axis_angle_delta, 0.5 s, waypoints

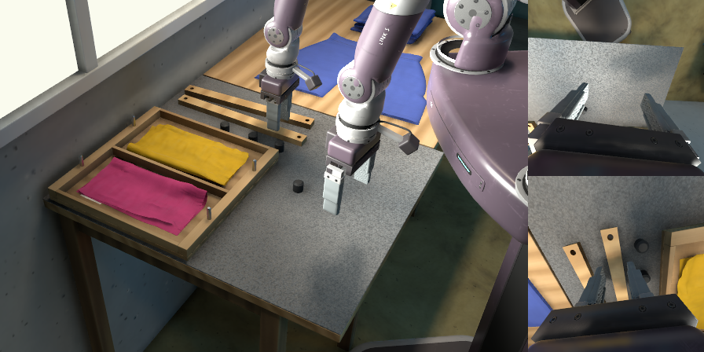R 368 -402 44, 0 0 -100, 57 82 0, 40. L 296 -29 143, 0 0 -100, 68 74 0, 94. Base. Camera 544 780 849, -10 -77 -63, -99 10 2

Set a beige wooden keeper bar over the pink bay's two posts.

right position: 0.1 0.0 -2.9; rotation: -0.11 -0.99 -0.01 0.4
left position: 0.0 0.0 0.0; rotation: -0.85 -0.53 -0.03 0.8
base: 0.0 0.0 0.0
